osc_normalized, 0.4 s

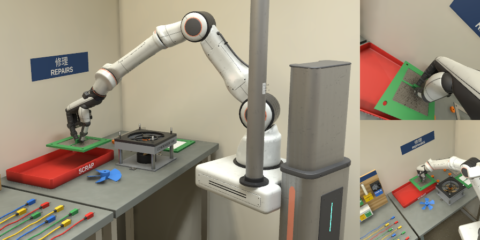R 713 337 110, 4 1 -100, 94 34 4, 0, tips 21 55 176, 23 81 177, 9 64 89, -15 61 79, -31 59 72. Base. Camera -953 1188 605, 75 -62 -23, -64 -77 0

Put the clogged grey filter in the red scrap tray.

[0.047, 0.056, -0.130, 0.000, 0.000, 0.000, 1.00, 0.000, 0.000, 0.000, 0.000, 0.000, 0.000, 0.000, 0.000, 0.000, 0.000, 0.000, 0.000, 0.000, 0.000, 0.000, 0.000, 0.000, 0.000]
